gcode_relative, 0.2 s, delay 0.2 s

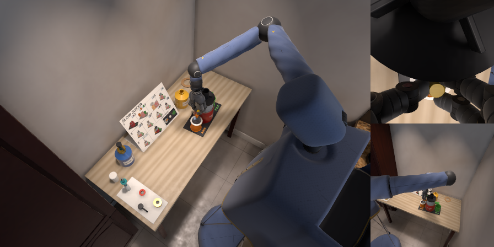R 695 -293 189, -9 -1 -100, -98 -18 9, 4, tips 0 -13 174, 15 14 177, -15 13 177. Base. Camera 103 435 1418, 39 -40 -83, -72 -69 0

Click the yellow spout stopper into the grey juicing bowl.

G91 G1 X0.6 Y-0.1 Z-0.5 A0.0 B0.0 C0.0 S0.0
